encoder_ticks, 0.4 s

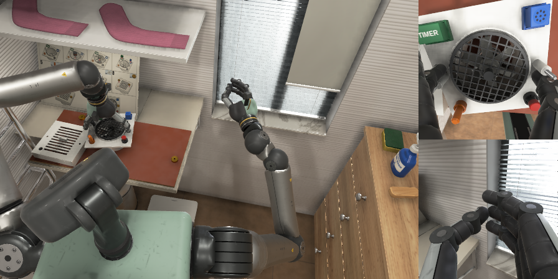R joints 19 37 9 129 -37 -32 149, 635 -261 230, 95 30 10, 30 -95 7, 0, tips 0 -8 144, 23 2 146, 0 6 147, -23 2 146. L joints 136 27 -125 101 -69 30 -121, 560 173 95, 13 1 -99, -16 -99 -3, 112, tips 0 68 146, 23 -88 141, 0 -62 147, -23 -81 144. Torso joints 565. Base. Camera -184 -181 944, 63 -1 -77, 2 -100 2
2259,2467,2154,3521,1625,1682,3740,0,0,-8,144,23,2,146,0,6,147,-23,2,146,3597,2360,627,3195,1262,2390,672,112,0,68,146,23,-88,141,0,-62,147,-23,-81,144,565,0,0,2048

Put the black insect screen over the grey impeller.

2259,2467,2154,3521,1625,1682,3740,0,0,-6,143,23,2,146,0,3,145,-23,2,146,3604,2357,630,3190,1255,2399,668,112,0,66,146,23,-88,141,0,-62,147,-23,-82,144,565,0,0,2048
